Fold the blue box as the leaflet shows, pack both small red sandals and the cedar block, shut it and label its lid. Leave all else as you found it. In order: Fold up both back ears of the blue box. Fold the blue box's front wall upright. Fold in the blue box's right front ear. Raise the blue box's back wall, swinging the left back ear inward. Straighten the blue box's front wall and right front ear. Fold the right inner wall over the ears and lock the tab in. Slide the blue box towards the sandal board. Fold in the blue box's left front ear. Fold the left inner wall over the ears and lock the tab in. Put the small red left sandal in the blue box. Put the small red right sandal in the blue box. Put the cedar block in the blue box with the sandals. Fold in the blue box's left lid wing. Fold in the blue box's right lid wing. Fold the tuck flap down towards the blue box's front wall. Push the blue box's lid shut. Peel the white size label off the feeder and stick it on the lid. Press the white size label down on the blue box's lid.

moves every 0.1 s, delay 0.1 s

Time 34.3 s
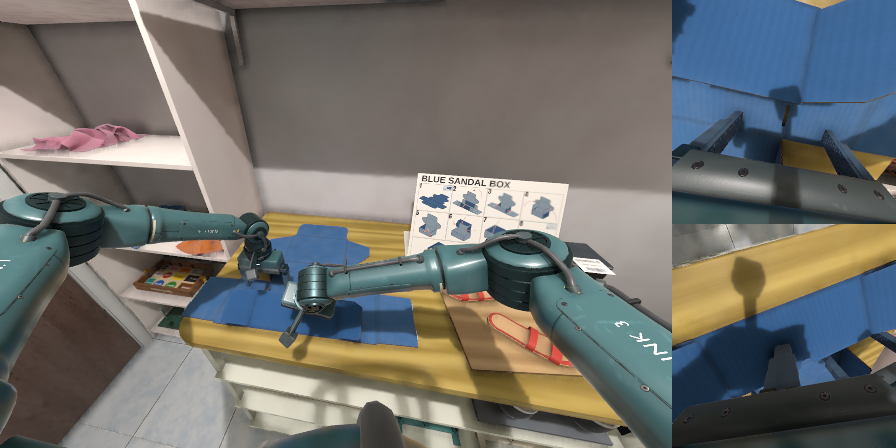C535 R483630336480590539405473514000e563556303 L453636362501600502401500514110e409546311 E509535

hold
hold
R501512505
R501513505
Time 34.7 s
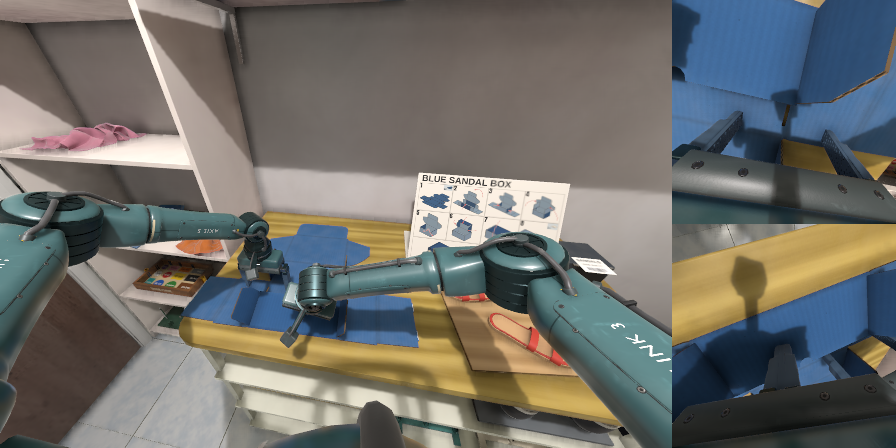C535 R484632336481590538405473514000e563556302 L453636361501600501401500514110e409546311 E509535

R501514506
R501515506
hold
hold
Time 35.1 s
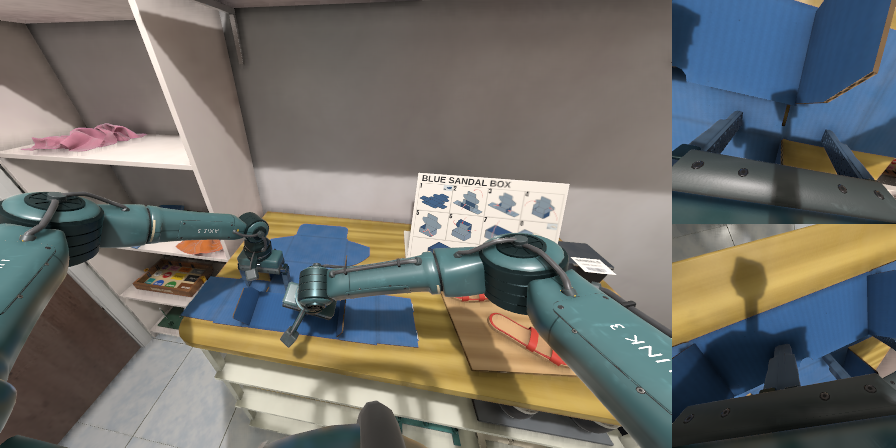C535 R484632337480590538405473514000e563557302 L453636361501600501401500514110e409546311 E509535

hold
hold
hold
hold
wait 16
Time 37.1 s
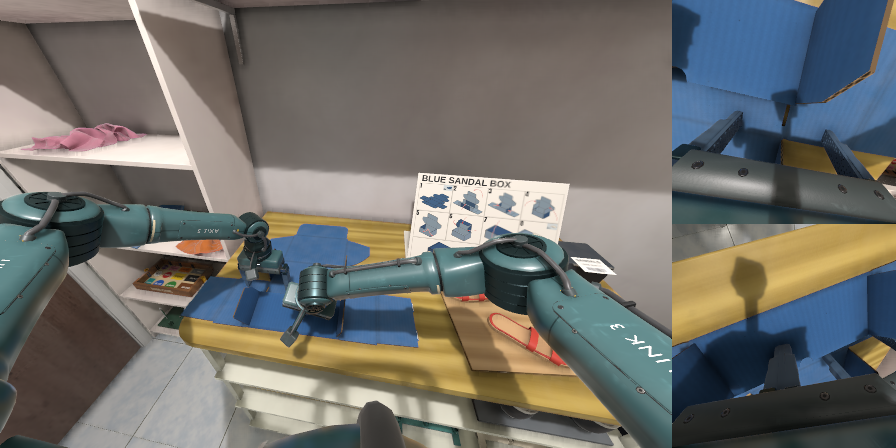C535 R484632337480591538405473514000e563557302 L453636361501600501401500514110e409546311 E509535

hold
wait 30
R501509504
R501502501
R500491496e500489502
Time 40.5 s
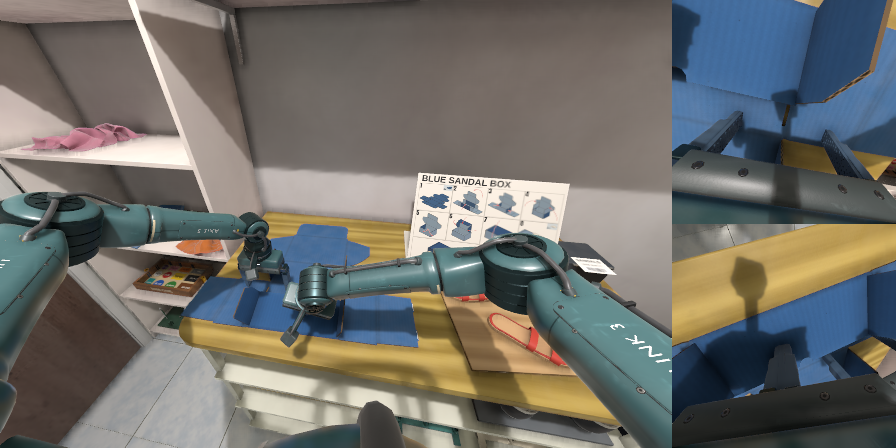C535 R484632336481591538405474514000e563556302 L453636361501600501401500514110e409546311 E509535

R499479490e504484502
R497472482e503481502
R496472477
R497477471
